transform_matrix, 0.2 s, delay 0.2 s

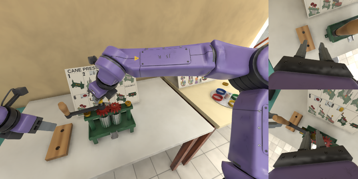R 487 5 250, 44 32 -84, 60 -80 1, 21. L 467 216 183, 40 -23 -89, -50 -87 0, 42. Base. Camera 132 -28 539, 75 -26 -60, -33 -95 0
right matrix: 0.666 0.599 0.445 0.487 0.505 -0.801 0.321 0.005 0.548 0.011 -0.836 0.250; gripper: 0.021
left matrix: 0.771 -0.496 0.399 0.467 -0.440 -0.868 -0.228 0.216 0.460 0.000 -0.888 0.183; gripper: 0.042
base: 0.000 0.000 0.000

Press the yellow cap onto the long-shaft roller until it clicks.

right matrix: 0.666 0.599 0.444 0.484 0.506 -0.801 0.321 0.002 0.548 0.011 -0.836 0.242; gripper: 0.000
left matrix: 0.771 -0.496 0.399 0.467 -0.441 -0.868 -0.228 0.216 0.460 0.000 -0.888 0.183
